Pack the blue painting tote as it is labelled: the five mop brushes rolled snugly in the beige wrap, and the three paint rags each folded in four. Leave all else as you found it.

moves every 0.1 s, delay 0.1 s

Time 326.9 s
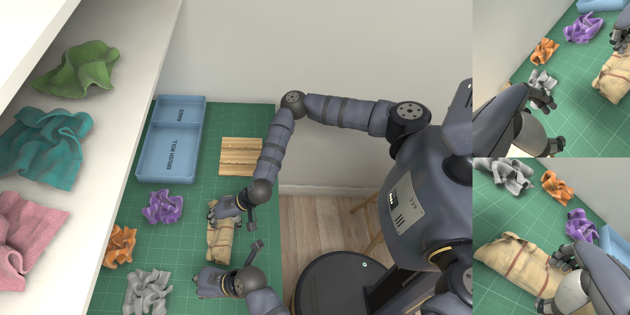C552 R488754382502600500400502508060t515510625i521584625m504586625r488587622l473589609e544682452 L482736326500600500592500462045t515483624i524423626m506423625r490460566l479461559e546675248

R500509500 L501499492
R500505500i500499500r500499500 Le501496498
R500503500i501500500 L500500500
R500504500
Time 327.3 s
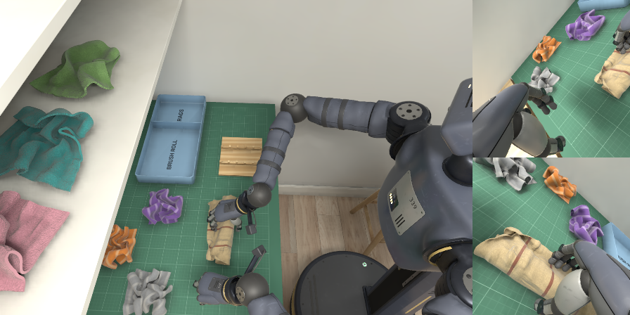C552 R488758382502600500400502508062t515508625i521586625m504586625r488587622l473588609e544684451 L482736322500600500592500462045t515483624i524423626m506423625r490460566l479461559e548674245

R500504500
R500503500
R500502500i499500500
hold
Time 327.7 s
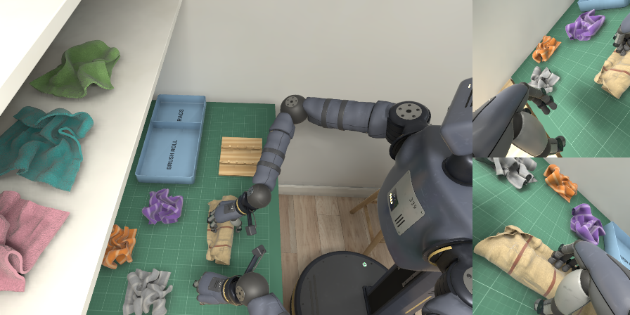C552 R488759383502600500400502508062t515508625i522585625m504586625r488586622l473588609e544685451 L482735322500600500592500462045t515483624i524423626m506423625r490460566l479461559e548673245

hold
Rt500501500i500499500r500494500l500494500
Rt500506500i500496500m500498500
Rt500501500i500499500m500499500r500496500l500496500
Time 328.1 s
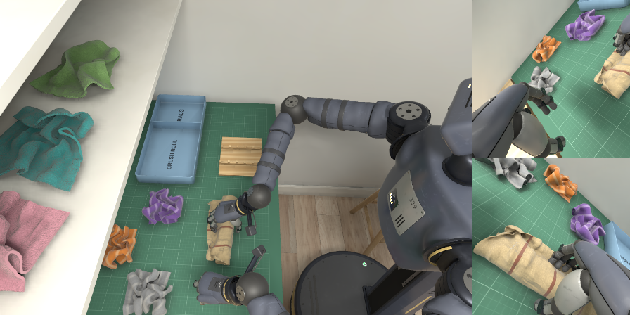C552 R488760383502600500400502508062t515508625i521585625m504585625r488585622l473587609e544685451 L482735322500600500592500462045t515483624i524423626m506423625r490460566l479461559e548673245

Rt500507500i500496500m500497500r500497500l500498500
Rt500499500i500499500m500498500r500502500l500503500
Rt500505499i500497500r500498500l500498500
Rt499500500m500497500r500501500l500501500
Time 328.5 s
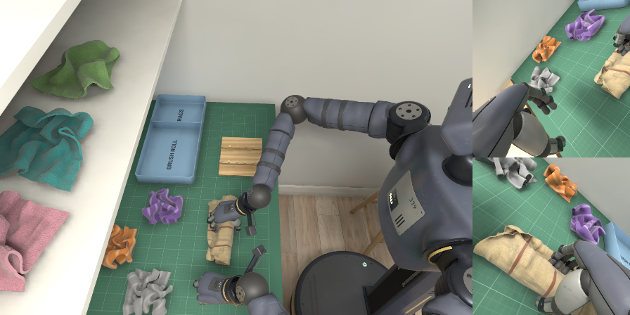C552 R488760383502600500400502508055t515513625i521582625m504584625r488580622l473582609e544685451 L482736322500600500592500462045t515483624i524423626m506423625r490460566l479461559e548673245

Rt500504500i500498500m500499500r500497500l500496500
Rt500510499i500494500m500496500r500497500l500497500
Rt500501500i500499500m500499500r500498500l500498500
Rt500507499i500495500m500497500r500497500l500498500
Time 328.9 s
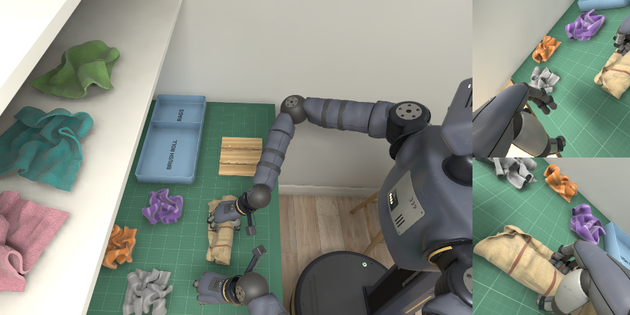C552 R488760383502600500400502508050t515516624i521580625m504584625r488579622l473580609e544685451 L482736322500600500592500462045t515483624i524423626m506423625r490460566l479461559e548673245

Rt501513498i500491499m500495499r500497500l500497500
Rt501517497i500490499m500494499
Rt501516497i500490498m500495499r500497500
Rt501515497i500489499m500496500r500496500l500498500
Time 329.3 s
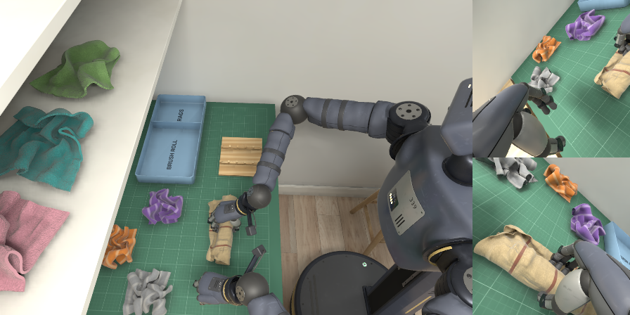C552 R488760382502600500400502508043t515521624i521579625m504579624r488577622l473577609e544685451 L482735322500600500592500462045t515483624i524423626m506423625r490460566l479461559e548673245

Rm500496500r500495500l500496500
Rt500503500i500494500m500498501
Rt500502500i500495499l500497500
Rt500502500r500496499l500498500
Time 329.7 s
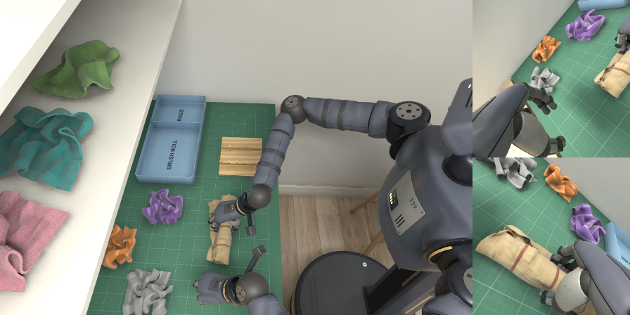C552 R488760383502600500400502508035t516526623i521575625m504576625r488574622l472574609e544685451 L482735322500600500592500462045t515483624i524423626m506423625r490460566l479461559e548673245

Rt500502500i500497500r500496499
Rt500501500
Rt500501500i500498500
Rr500497500l500499500
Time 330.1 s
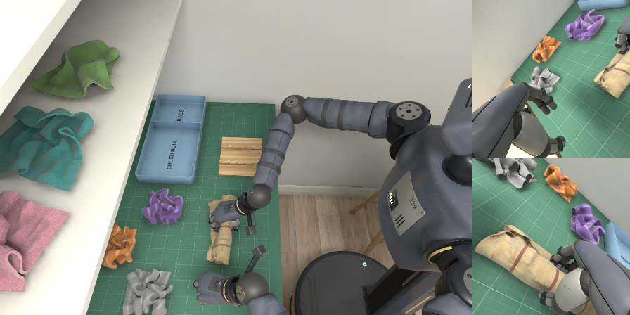C552 R488760383502600500400502508036t516523624i521573625m504575625r487572622l472572609e544685451 L482735322500600500592500462045t515483624i524423626m506423625r490460566l479461559e548673245

hold
Rt500501500
hold
hold
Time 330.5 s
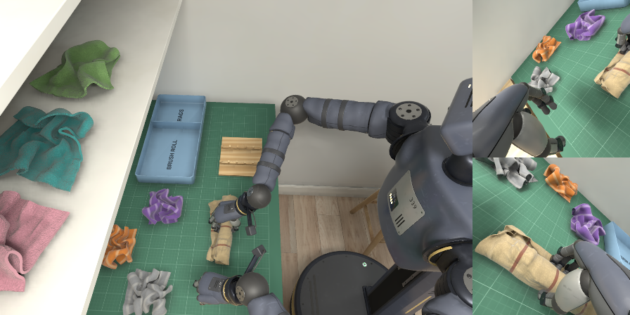C552 R488760383502600500400502508037t516522624i521573625m504575625r487571622l472571609e544685451 L482735322500600500592500462045t515483624i524423626m506423625r490460566l479461559e548673245

hold
Ri500499500
hold
hold
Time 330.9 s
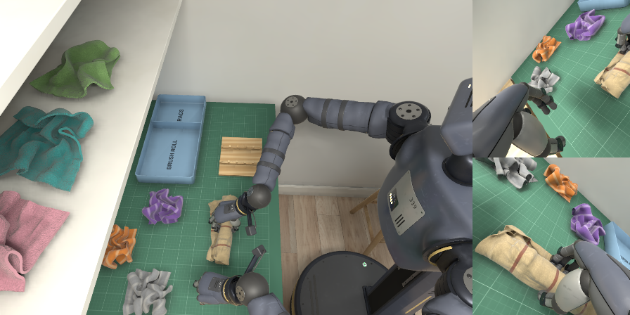C552 R488760383502600500400502508037t516522624i521573625m504575625r487571622l472571609e544685451 L482735322500600500592500462045t515483624i524423626m506423625r490460566l479461559e548673245

hold
hold
Rt500501500
hold
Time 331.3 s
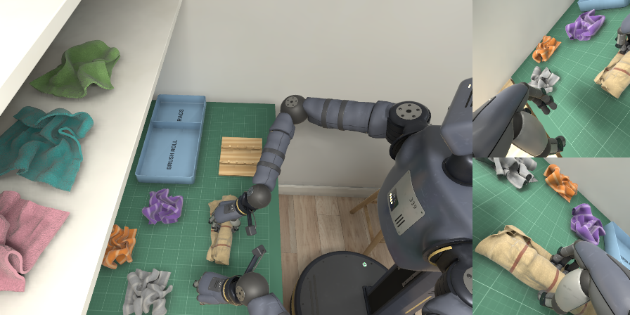C552 R488760383502600500400502508037t516522624i521573625m504575625r487571622l472571609e544685451 L482735322500600500592500462045t515483624i524423626m506423625r490460566l479461559e548673245

hold
hold
hold
hold
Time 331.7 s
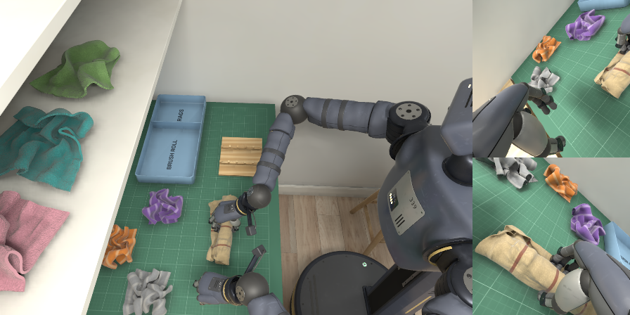C552 R488760383502600500400502508038t515521624i521573625m504575625r487571622l472571609e544685451 L482735322500600500592500462045t515483624i524423626m506423625r490460566l479461559e548673245

hold
hold
hold
Rt500506499i500497500m500499500
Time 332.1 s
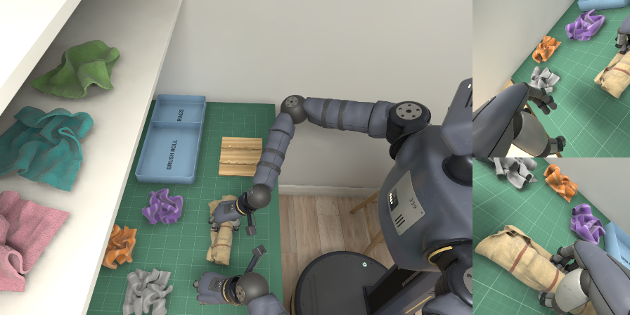C552 R488760383502600500400502508038t515521624i521573625m504575625r487571622l472571609e544685451 L482735322500600500592500462045t515483624i524423626m506423625r490460566l479461559e548673245

Rt500508499i500496500
Rt500513498i500494499m500497500
Rt501515497i500492498m500497499r500498500l500499500
Rt501515497i500491498m500496499r500497500
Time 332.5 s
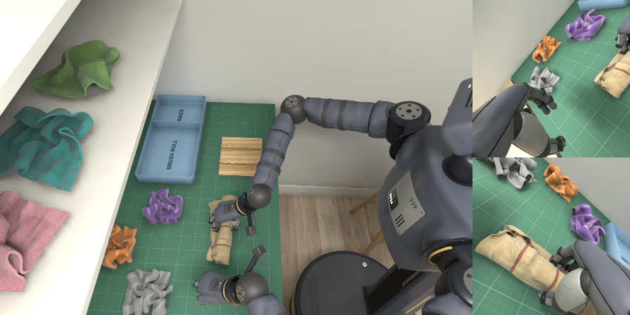C552 R488760382502600500400502508035t515523624i521573626m504574625r487571622l472571609e544685451 L482735322500600500592500462045t515483624i524423626m506423625r490460566l479461559e548673245

Rl500498500
Rt500509498i500493499m500499500
Rt500505499i500495500r500497499
hold
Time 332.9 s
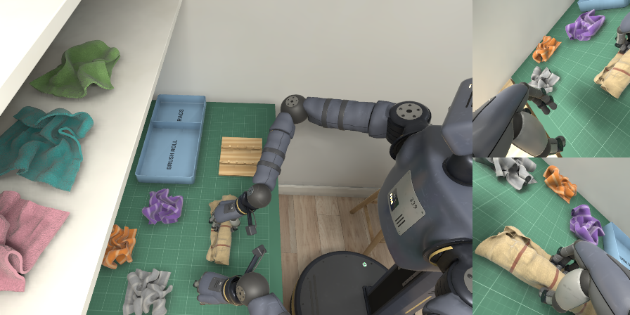C552 R488759382501600500400501508031t515526624i521572625m504572625r487570622l472570609e544685451 L483735322500600500592500462045t515483624i524423626m506423625r490460566l479461559e548673245

hold
Rt500506499
hold
hold
R501501501
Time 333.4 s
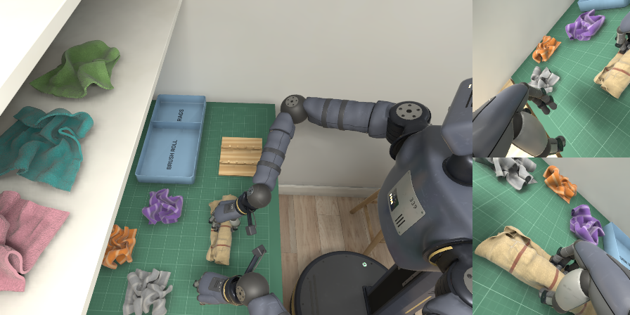C552 R488759382501600500400501508032t515525624i521572626m504572625r487569622l472569609e544685451 L482735322500600500592500462045t515483624i524423626m506423625r490460566l479461559e548673245

R501498501
R501496500
R500494500t501506499i500495499m500498500r500498500l500499500
R500493500t501507499i500495499r500498500l500498500
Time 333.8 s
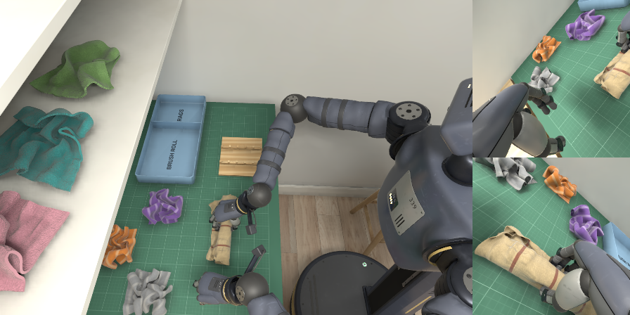C552 R488758383502600500400502508028t515528624i521570626m504572625r487568621l472569609e544685451 L482736322500600500592500462045t515483624i524423626m506423625r490460566l479461559e548673245

R500493500t501508498i500495499m500498500e498493500
R500493500t501508498i500495499m500498500r500498500
R500494499t500508498i499494499m500497500r500497500l500498500
R500496500t500507498i499495499
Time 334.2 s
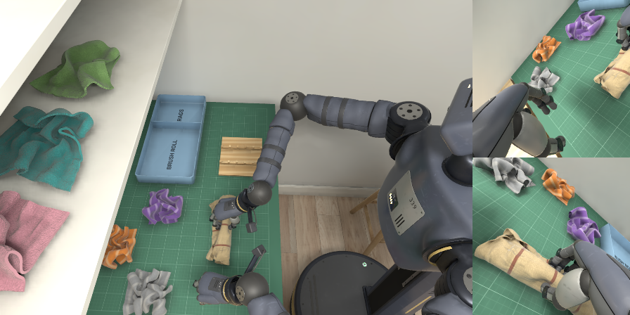C552 R488755383502600500400502508017t516535622i521565625m504569625r487566621l472567609e544682452 L482735322500600500592500462045t515483624i524423626m506423625r490460566l479461559e548674245

Rt500506498i500496499m500497499
Rt500505499i500496499m500497499r500498500l501498500
hold
Rr500498500
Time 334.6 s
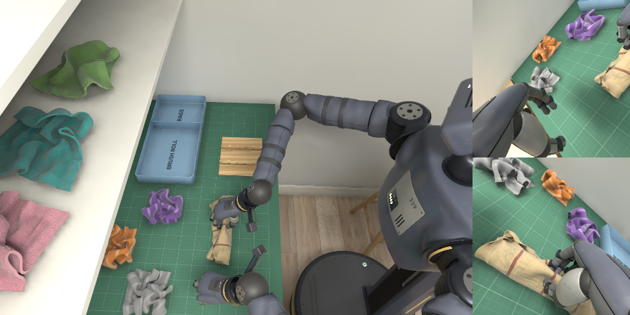C552 R488754383502600500400502508006t516542621i521560624m504566624r487563621l472565609e544682452 L482735322500600500592500462045t515483624i524423626m506423625r490460566l479461559e548673245

Ri500498500m500499500r500498500l500498500
Rt500500501i500499500
Rt500501500i500498500m500499500r500498500l500498500
Rt500503499i500497499m500498500
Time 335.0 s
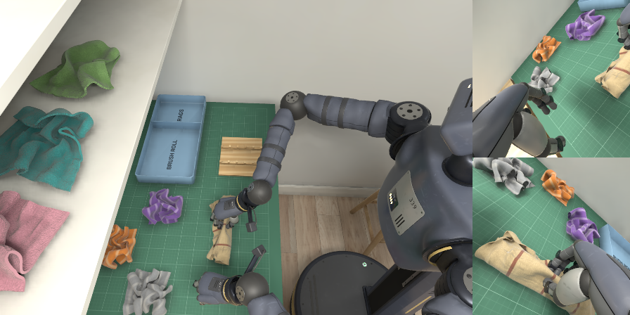C552 R488754383502600500400502508005t516541621i521559624m504564624r487561621l472563609e544682452 L482735322500600500592500462045t515483624i524423626m506423625r490460566l479461559e548673245

Rt500504498r500498500l500498500
Rm500498500
Ri500497500
hold
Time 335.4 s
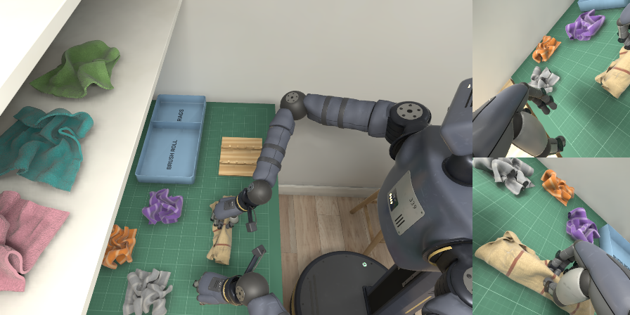C552 R488754383502600500400502508003t516542621i521559624m504562624r487559622l472561609e544682452 L482736322500600500592500462045t515483624i524423626m506423625r490460566l479461559e548674245

hold
Rt501504499m500499500r500499500
Ri500496499l500499500
R500499500
R500497500t500505499m500499500r500499500
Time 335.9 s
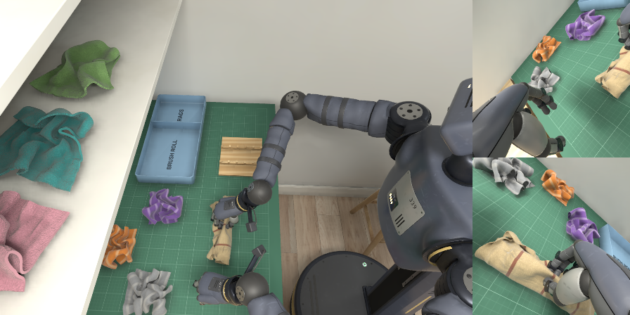C552 R488754383502600500400502508002t516543621i521558624m504561624r487559622l472560609e544682452 L482736322500600500592500462045t515483624i524423626m506423625r490460566l479461559e548674245

R500495500l500499500
R500494500
R500494500t501506498i500495498m500498500r500499500l500499500
R500494500r500498500l500499500
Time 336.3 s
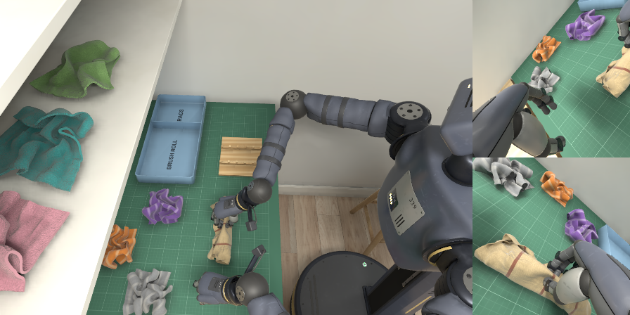C552 R488752383502600500400502508001t516543622i521558625m504561624r487558622l472559609e544681452 L482736322500600500592500462045t515483624i524423626m506423625r490460566l479461559e548674245

R500495500i499494498
hold
hold
Rl500499500
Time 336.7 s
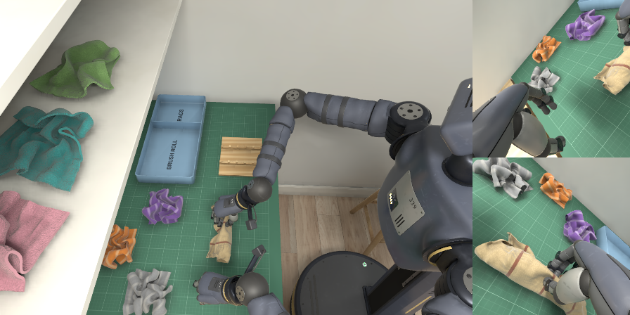C552 R488751383502600500400502508001t516543622i521558625m504560624r487556622l472558609e544680452 L482736322500600500592500462045t515483624i524423626m506423625r490460566l479461559e548674245

hold
hold
hold
hold
